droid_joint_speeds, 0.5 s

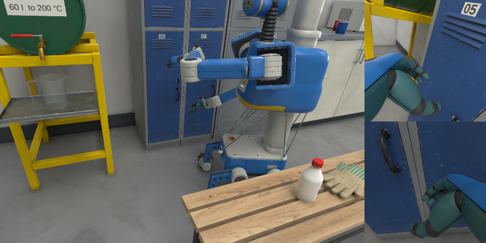R joints -27 37 -25 117 -41 -68 154, 376 -364 383, 74 2 -67, 3 -100 0, 52, tips 15 13 124, 21 81 126, 4 80 125. L joints 84 11 -74 98 23 -64 143, 490 -310 724, 9 -81 -57, -99 -11 0, 52, tips 15 -13 124, 21 -80 125, 4 -80 125. Torso joints 270. Base. Camera 442 1166 1098, -1 -88 -47, -100 -2 5

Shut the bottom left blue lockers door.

done
